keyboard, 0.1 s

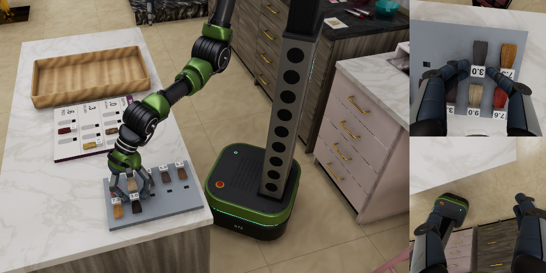R -276 747 1749, -2 100 0, -10 0 99, 126, tips 0 -75 146, 12 74 147, -12 74 147. L -207 811 657, 14 95 -28, -95 5 -31, 31, tips 0 24 146, 12 -23 146, -12 -24 146. Base. Camera 845, 0 67 75, 100 0 0

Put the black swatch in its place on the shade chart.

L> x10 thumb 0 -2 0
